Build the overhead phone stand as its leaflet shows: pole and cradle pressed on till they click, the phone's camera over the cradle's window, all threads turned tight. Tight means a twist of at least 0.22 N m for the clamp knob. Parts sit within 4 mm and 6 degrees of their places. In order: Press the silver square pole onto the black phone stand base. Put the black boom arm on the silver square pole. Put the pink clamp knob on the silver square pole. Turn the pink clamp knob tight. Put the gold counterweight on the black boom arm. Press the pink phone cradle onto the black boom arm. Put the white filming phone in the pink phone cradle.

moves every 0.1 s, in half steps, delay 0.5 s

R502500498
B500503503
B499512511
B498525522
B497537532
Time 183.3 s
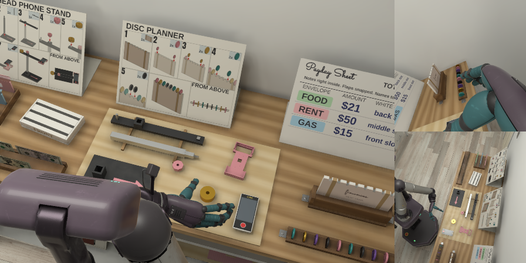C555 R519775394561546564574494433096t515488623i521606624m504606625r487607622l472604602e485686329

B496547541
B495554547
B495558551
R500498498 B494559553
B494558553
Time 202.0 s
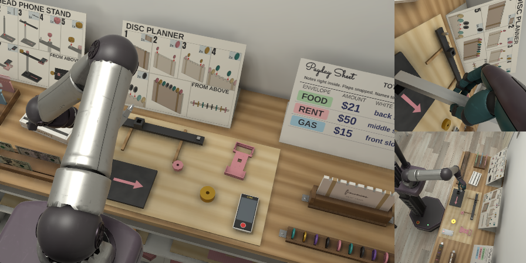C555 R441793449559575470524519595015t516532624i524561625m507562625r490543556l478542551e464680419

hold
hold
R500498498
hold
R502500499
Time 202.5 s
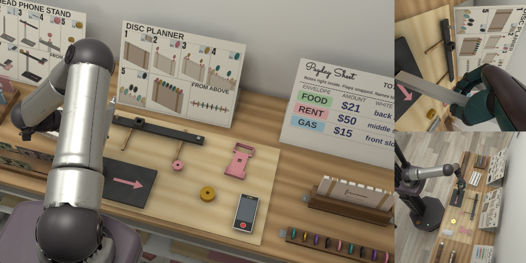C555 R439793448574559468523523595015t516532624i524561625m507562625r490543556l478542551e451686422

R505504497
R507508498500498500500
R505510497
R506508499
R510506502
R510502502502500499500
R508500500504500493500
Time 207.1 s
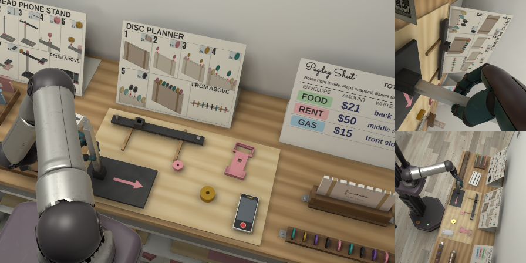C555 R432806443589540480523498597014t513532624i522560625m508561625r490543556l478542551e427707421

hold
R503490497
Rt504536483m496483492
hold
hold
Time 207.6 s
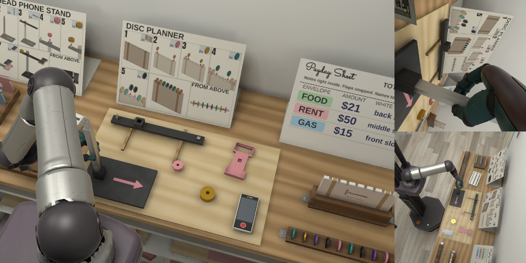C555 R432805443589540479523499597014t513532624i523561625m509561625r490543556l478542551e427707421

Rt501519493i499490497m500491496
Rt501500500i500499500m502499500
R503492497500498498500t500498500i500502500m502502500
Rt499496500i499504500m501504500
Rt499491500i500510500m501510500r500499502l500499501
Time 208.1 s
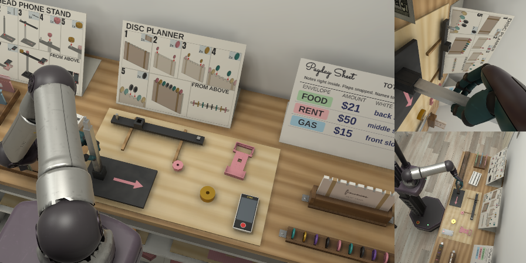C555 R432805443589541479523500597014t514532624i523561625m505561625r490543556l478542551e428706421

R498498500t499491500i500510500m500509500r500497503l500499504
R483494502t500494500i500505500m499505500r500498506l500499503
R468486506501502502500t500499500r500499504l501499505e492504498
R454476511502502507500r500500503l500500503e488496497
R454470522503502511500r500500502l500500503
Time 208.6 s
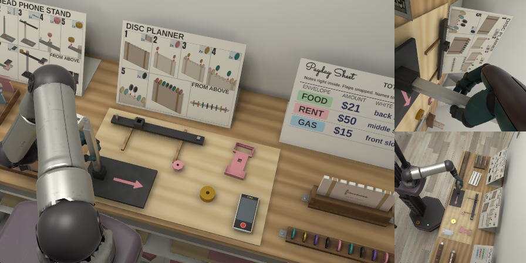C555 R433804443589540480522500598021t515529624i523565625m507564625r490543556l478542551e428705421

R469462544504502524500r500500502l500500502
R489458569508502535500r500500502
R519458591510502544500r500500502
R541464601511500548500r500500502
R560472601510500550500r500500502l501499501
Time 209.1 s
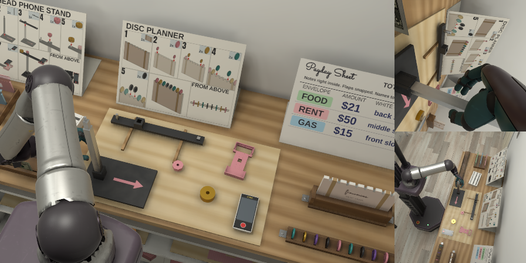C555 R427802445589542480522499597034t515522624i523571626m506571625r490540562l478540557e427705421

R571480596512500550500
R578490583512502550500
R583500572512502550500
R588510561512502550500
R590516551513500548500e629492478
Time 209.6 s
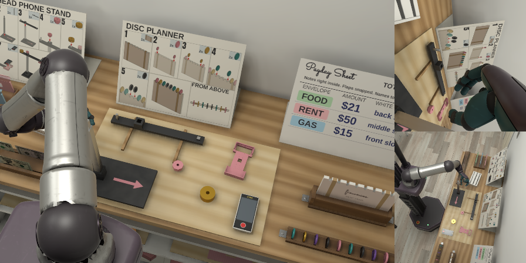C555 R427796461575564482524500597034t515522624i523571626m506571625r490540565l478540559e437694422

R590524543515500549500
R588532534514500551500
R586540525514502551500
R586544519514502551500
R583548514515502549500
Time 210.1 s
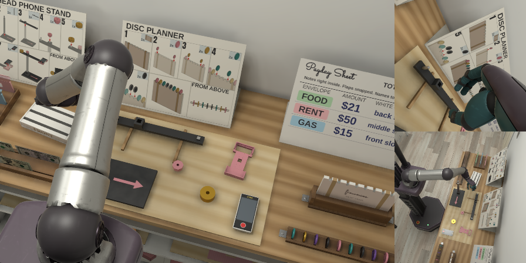C555 R442796478548587487525501597034t515522624i523571626m506571625r490540566l479539560e461686421

R580552511515502549500e609556449
R574556508515500549500e606572444
R566556506514500551500e602586438
R561558503514500551500e592594436
R553558501515502549500e578604433
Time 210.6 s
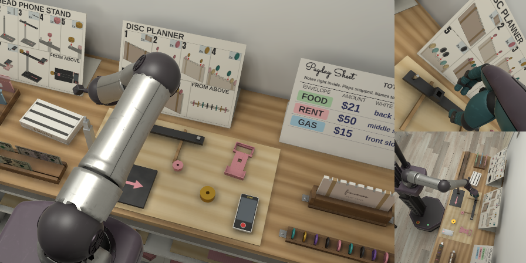C555 R459804485515599496525501597034t515522624i523571626m506571625r490540566l479539560e486688415

R543556500513502548500e560602441
R535554498513502547500e544598447
R523544499511500540500
R515532498509500529500
R507518498506500518500
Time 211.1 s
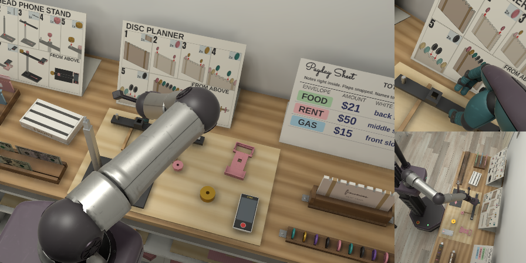C555 R471815488480598505525500597034t515522624i523571626m506571625r490540566l479539560e507701404

hold
hold
hold
hold
hold
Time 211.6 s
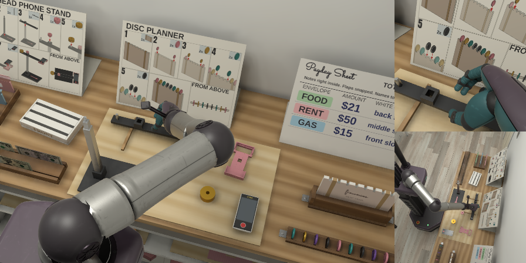C555 R476824488454588512525500597034t515522624i523571626m506571625r490540566l479539560e516718394

R499498498
R497498497
hold
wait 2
R499510498t500494500i500506500m500506500
R499520498
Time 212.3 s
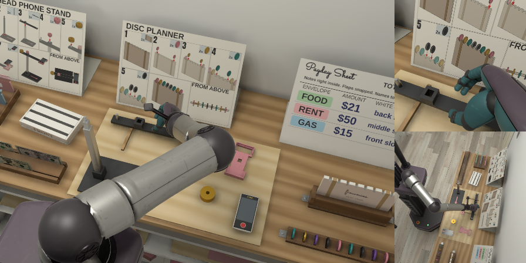C555 R476825488452587513526500597034t515522624i523571626m506571625r490540566l479539560e516721393

R499534498
R500540498500502500500i500502500m500502500
R500540498
R500534498
R499522498
hold
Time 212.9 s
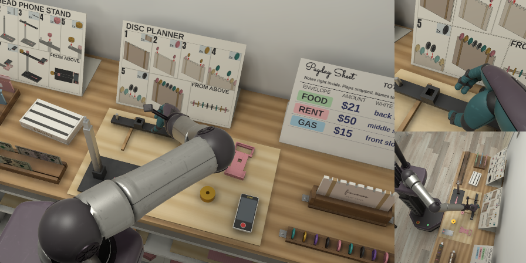C555 R476826488452587513526500597042t515518624i523576626m506576625r490540566l479539560e516722393

hold
hold
hold
Rt500505500i500495500m500495500
hold
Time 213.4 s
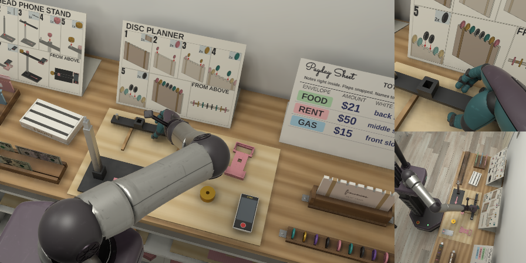C555 R476834488452587513526500596046t515516624i523577626m507578625r490540566l479539560e514729393

Rt500505500i500494500m500495500
Rt500504500i500494500m500495500
Rt500504500i500494500m500495500
Ri500494500m500495500
Rt500504500i500500499m500495500
Rt500504500m500495500
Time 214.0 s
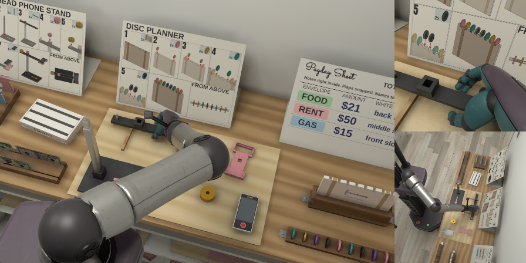C555 R476834488452587513526500596039t515520624i523574626m506574625r490540566l479539560e514730393

Rt500502499i500497499m500499499
Rt501508498i500493499m500496498r500500498l500500499
Rt501515496i499490499m499493497r500500497l500500497
Rt502517496i499491498m499492497l501500497
R500488498r500500497
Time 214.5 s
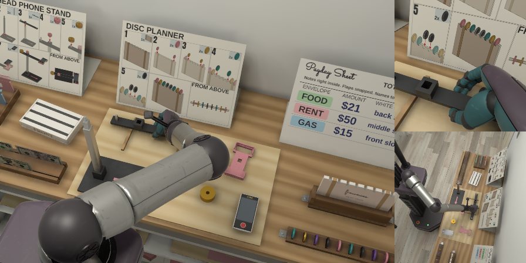C555 R476834488452587513526500596028t515524624i524567626m507567626r490540566l479539560e514730393

R500472498t502517496i499491498m500492497r500500497l501501497
R496442493
R488408481498500501500r500500497l500500498
R481384467495500505500r500500497l500500498
R474372455494500507500
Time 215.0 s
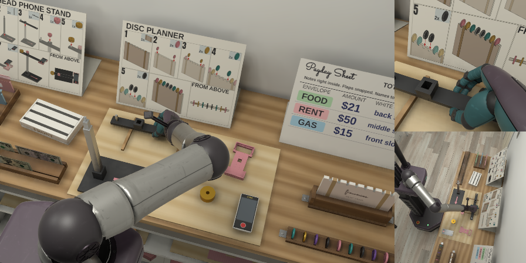C555 R476834488452587513526500596025t515525624i524565625m506566625r490540563l479539557e514730393

R471372443492500508500
R466372438492500508500r499501498l500501498e519370474
R462374435492498508500e509368473
R463376433492498508500e501368469
R461376433492498508500r500502499l500501499e491366469
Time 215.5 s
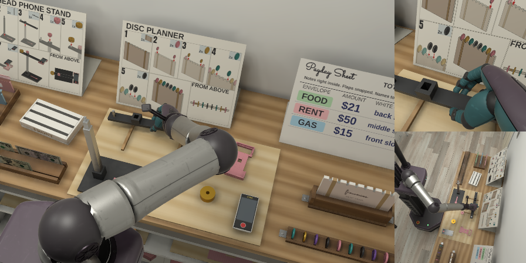C555 R475822486451586512527501596025t515526624i524565626m506566625r491540559l479540554e518719391

R461376431492500506500e484366463
R460376428e478368457
R460378426e476374449
R457382424500498500500
R454386419502498499500
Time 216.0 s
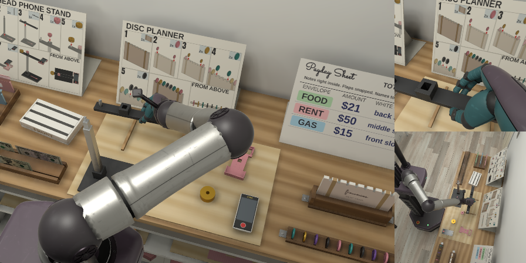C555 R468796474447584508526507596025t515526624i524565626m506566625r490540557l479541551e523693385

R450398409506498493500
R444412400511498490500
R447438405511498488500
R457470424511498490500e534528447
R471492450508500494500e529538472
